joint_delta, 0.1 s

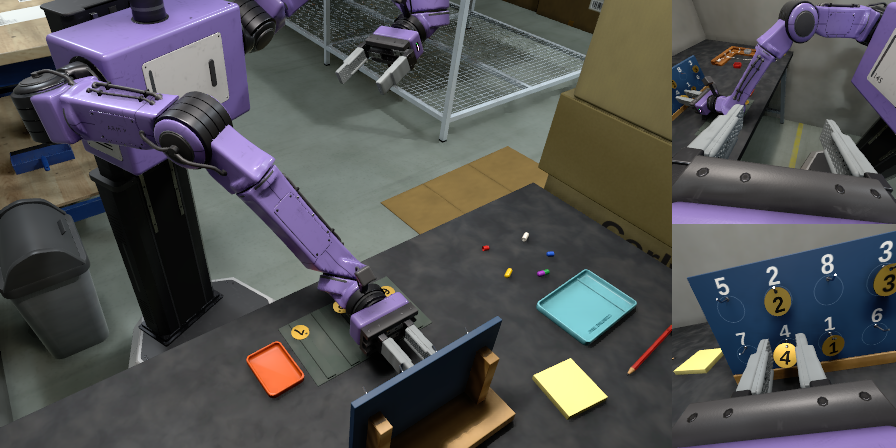R joints 101 -10 8 62 20 72 132, 771 -204 918, 92 -39 -2, -39 -92 0, 30. L joints 150 58 31 108 28 -77 101, 441 143 1139, -14 -92 -37, -97 21 -14, 94. Torso joints 720. Camera 904 -635 1554, -42 63 -65, 83 56 1

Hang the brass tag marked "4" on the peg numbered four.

R495502501490501495497499
